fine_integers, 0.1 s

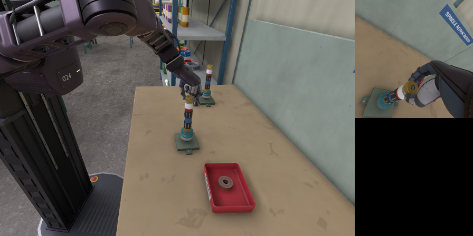R 512 49 213, 0 0 -100, 98 -19 0, 22, tips 11 21 104, 20 56 105, 6 57 105, -8 34 53, -18 33 49. Camera 521 -537 506, -7 83 -55, 99 11 3
51156,4941,21272,-24181,-20044,-74,2246,1100,2119,10412,2014,5567,10519,578,5684,10510,-793,3380,5341,-1757,3314,4874

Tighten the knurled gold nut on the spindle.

51186,4908,21256,-26132,-17419,-59,644,1496,3899,9866,1862,4714,10218,474,4680,10107,-798,3346,5208,-1748,3310,4763
